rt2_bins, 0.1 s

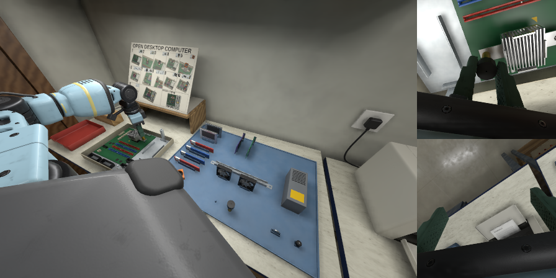R 331 -374 400, 0 0 -100, 0 100 0, 110. L 283 694 74, 0 1 -100, 7 100 1, 25. Base. Head 49 41. Camera 179 63 510, 49 56 -66, 75 -66 0

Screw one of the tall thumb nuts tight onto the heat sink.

0 128 128 128 128 128 128 0 128 128 128 127 129 88 255 128 128 128 128 128
